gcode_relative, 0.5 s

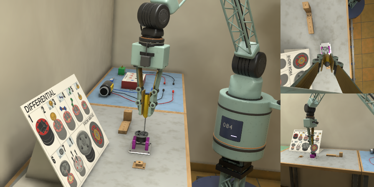R 859 -17 169, 0 0 -100, -36 93 0, 21. Base. Camera 1839 758 584, -74 -61 -28, -65 76 7

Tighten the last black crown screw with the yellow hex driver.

G91 G1 X-0.4 Y-1.5 Z7.9 A0.0 B-0.1 C30.8 S0.0
